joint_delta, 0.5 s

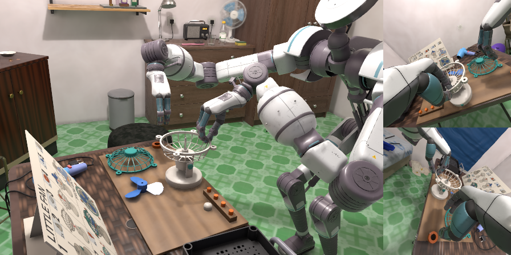R joints 95 45 -41 93 89 -85 -34, 790 -218 871, 0 0 -100, 32 95 0, 56, tips 21 20 153, 34 96 154, 9 96 154. L joints 93 27 -57 124 18 -107 69, 724 7 876, 25 -1 -97, -96 -13 -24, 2, tips 21 -46 152, 33 -66 154, 9 -70 153. Torso joints 277. Base. Camera 1246 836 1338, -45 -80 -40, -88 47 5

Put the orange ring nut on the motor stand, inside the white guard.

R407558490594294642837502t500499500i500501500m500501500 L500500500500500499500498t501490497i499506497m500505497 B500500500
